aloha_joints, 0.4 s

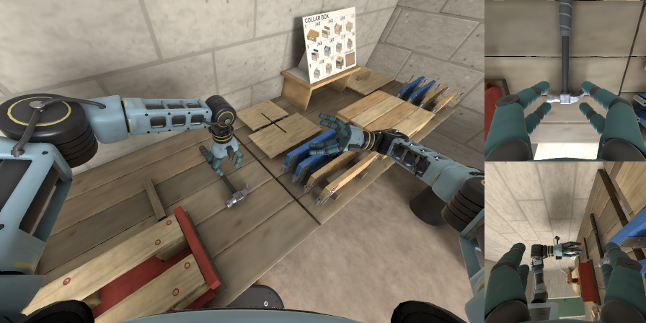R joints 67 50 -88 46 1 81 -111, 583 -260 184, 21 98 -4, -3 -4 -100, 112, tips 19 -66 131, 19 66 131, -19 66 131, -19 -66 131. L joints 97 18 -110 80 -80 73 4, 515 57 105, 1 0 -100, 56 -83 0, 45, tips 19 31 131, 19 -30 131, -19 -30 131, -19 30 131. Torso joints 710. Base. Head 0 50. Camera 131 -1 593, 63 0 -77, 0 -100 0
[1.692, 0.317, -1.926, 1.401, -1.404, 1.275, 0.065, 0.40, 0.019, 0.031, 0.131, 0.019, -0.030, 0.131, -0.019, -0.030, 0.131, -0.019, 0.030, 0.131, 1.162, 0.866, -1.528, 0.803, 0.009, 1.419, -1.931, 1.00, 0.019, -0.066, 0.131, 0.019, 0.066, 0.131, -0.019, 0.066, 0.131, -0.019, -0.066, 0.131, 0.710, 0.000, 0.000, 0.000, 0.002, 0.880]

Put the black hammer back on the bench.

[1.729, 0.324, -1.899, 1.407, -1.374, 1.324, 0.058, 0.40, 0.019, 0.031, 0.131, 0.019, -0.031, 0.131, -0.019, -0.031, 0.131, -0.019, 0.031, 0.131, 1.163, 0.867, -1.528, 0.805, 0.008, 1.418, -1.930, 1.00, 0.019, -0.065, 0.131, 0.019, 0.066, 0.131, -0.019, 0.066, 0.131, -0.019, -0.066, 0.132, 0.710, 0.000, 0.000, 0.000, 0.000, 0.881]
